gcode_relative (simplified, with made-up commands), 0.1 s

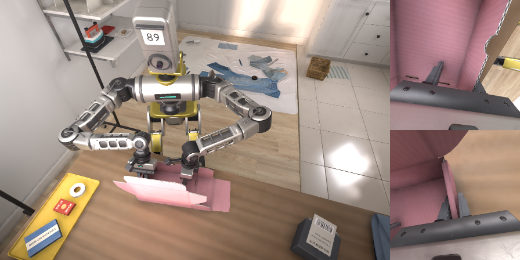R 429 -115 26, 45 -8 -89, -19 -98 0, 16. L 396 69 15, -2 -13 -99, -98 19 -1, 54. Base. Camera 834 91 850, -65 3 -76, 5 100 0

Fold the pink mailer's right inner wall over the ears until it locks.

T1 G91 G1 X-0.1 Y0.2 Z-2.7 A0.0 B0.0 C0.0 S16.1
T2 G91 G1 X0.0 Y0.0 Z0.0 A0.0 B0.0 C0.0 S53.9
